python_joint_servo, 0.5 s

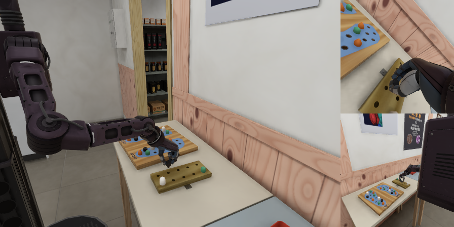R joints -4 54 -5 93 44 -47 16, 442 -407 69, 0 0 -100, 100 -10 0, 14, tips 13 24 104, 20 50 105, 5 52 105, -9 34 52, -17 33 47. Torso joints 787. Camera 100 -945 491, 52 79 -33, 83 -55 -2
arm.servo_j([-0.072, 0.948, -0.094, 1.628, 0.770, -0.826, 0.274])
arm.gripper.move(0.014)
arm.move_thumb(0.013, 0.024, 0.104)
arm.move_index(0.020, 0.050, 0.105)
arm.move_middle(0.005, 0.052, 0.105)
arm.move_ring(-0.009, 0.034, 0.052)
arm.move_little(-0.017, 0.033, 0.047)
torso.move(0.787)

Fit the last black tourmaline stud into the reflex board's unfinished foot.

arm.servo_j([0.242, 0.773, -0.261, 1.602, 0.588, -1.034, 0.359])
arm.gripper.move(0.000)
arm.move_thumb(0.013, 0.036, 0.101)
arm.move_index(0.019, 0.046, 0.103)
arm.move_middle(0.005, 0.045, 0.103)
arm.move_ring(-0.008, 0.035, 0.048)
arm.move_little(-0.018, 0.034, 0.043)
